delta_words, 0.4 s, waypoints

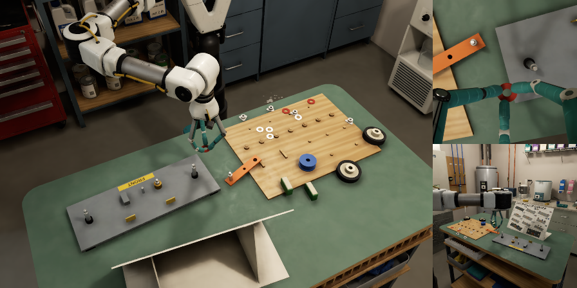R -52 951 882, 0 100 0, -96 0 28, 16, tips 0 -10 199, 15 8 199, -14 7 199. Base. Camera 1066, -2 73 68, 100 2 0

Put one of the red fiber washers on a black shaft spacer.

R left 40 near 30 tipaway 0 close 15t500506498i490495496m511494496 B500500500
